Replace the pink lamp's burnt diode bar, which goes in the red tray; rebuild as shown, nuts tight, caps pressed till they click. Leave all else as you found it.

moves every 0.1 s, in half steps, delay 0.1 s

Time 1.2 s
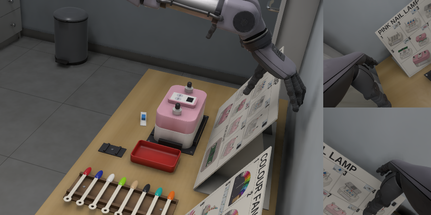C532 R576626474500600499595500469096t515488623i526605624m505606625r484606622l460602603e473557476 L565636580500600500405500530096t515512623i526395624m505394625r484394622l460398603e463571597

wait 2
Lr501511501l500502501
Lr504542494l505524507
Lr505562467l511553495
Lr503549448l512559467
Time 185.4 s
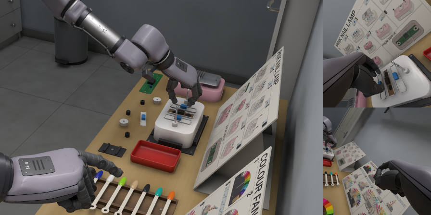C532 R480617368544588520579452537000t532578595i526610622m505541564r489537559l473536554e363570363 L529664524508597525401505513028t515475625i522431625m505431625r489459566l473462559e431580521

L500500500500498500500
hold
hold
L500508500
L501516498
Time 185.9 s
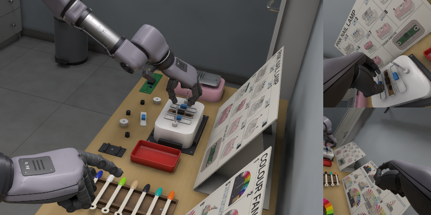C532 R480617368544588520579452537000t532578595i526610622m505541564r489537559l473536554e363570363 L529665524508597525401505512028t515475625i522431625m505431625r489459566l473462559e432580520

L501524498
L500530500
L500526500
L500520500
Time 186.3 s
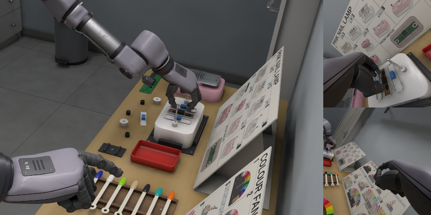C532 R480617368544588520579452537000t532578595i526610622m505541564r489537559l473536554e363570363 L530670524508597525401505512029t515475625i522431625m505431626r489459566l473462559e434581518

L500510500
hold
hold
Lt500497500i500501500m500502500
Lt500494500i500505500m500506500
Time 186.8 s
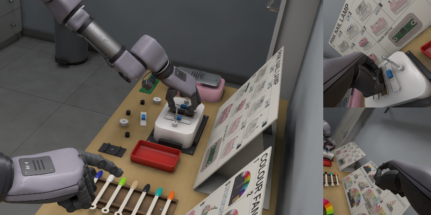C532 R480617368544588520579452537000t532578595i526610622m505541564r489537559l473536554e363570363 L530672524508597525401505512026t514474624i522432625m505432626r489459566l473462559e435581518

Lt500491500i499508500m500509500
Lt501495500i499510500m500506500
Lt501495500i500502500m500506500
Lt501497499i500501499m500501499
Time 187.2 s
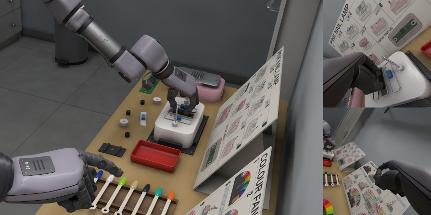C532 R480617368544588520579452537000t532578595i526610622m505541564r489537559l473536554e363570363 L530671524508597525401505512015t514469625i522438626m505440626r489459566l473462559e435581518

Lt501492498i500502499m500502499r500500499l500500499
Lt502489497i500506498m500503498r500500497l500500497
L500500500m500504498
L500494500t502489497i499508498r500500497l500500498
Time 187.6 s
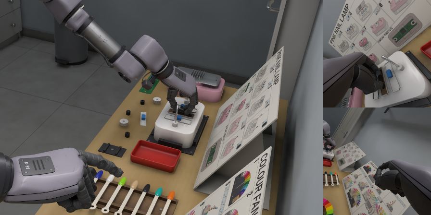C532 R480617368544588520579452537000t532578595i526610622m505541564r489537559l473536554e363570363 L529671524508597525401505512010t514466624i522436625m505444623r489459563l473462557e435581518

L500486500t501490497r500500497l500500498
L502476501t501492497l500500498
L502470501t501496499i499506498m500498501r500500497l500500498
L500474500t502498499l500499498
